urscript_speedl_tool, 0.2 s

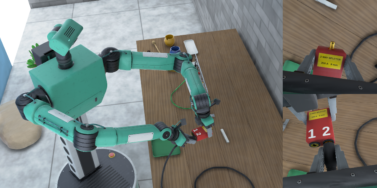R 119 1410 1215, 69 67 26, 39 -4 -92, 23. L 199 1405 1266, 13 99 -1, 39 -6 -92, 60. Camera 1562, -6 66 75, 100 10 0

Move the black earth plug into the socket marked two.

speedl(in_tool([-0.003, -0.002, 0.000, 0.48, -0.02, 0.56]), a=5) # right
rq_move(255) # right
speedl(in_tool([0.002, -0.004, -0.001, -0.28, -0.02, -0.05]), a=5) # left
rq_move(140) # left
